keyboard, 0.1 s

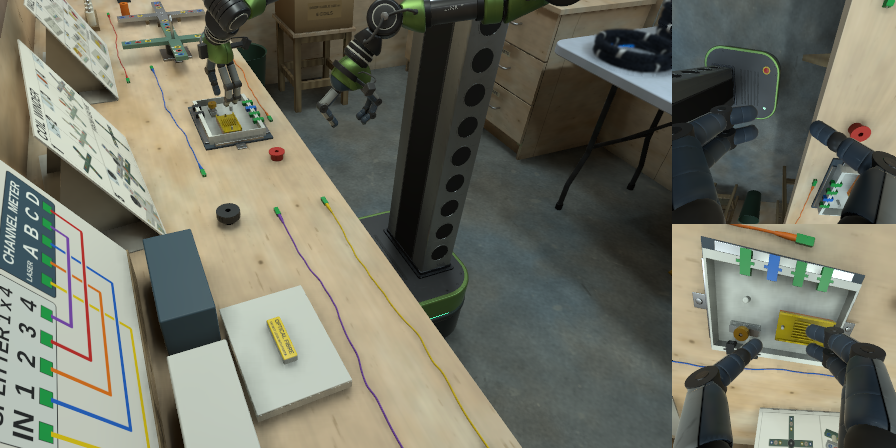R -257 569 1179, 2 100 0, 64 -1 -77, 48, tips 0 -33 145, 12 32 147, -12 32 146. L 48 565 1045, 0 100 1, -91 0 -42, 52, tips 0 35 132, 12 -34 133, -12 -34 133. Base. Camera 657, 2 64 77, 100 -4 0

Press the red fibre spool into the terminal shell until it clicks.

R> d6 s7 q4 L> d2 s2 q1
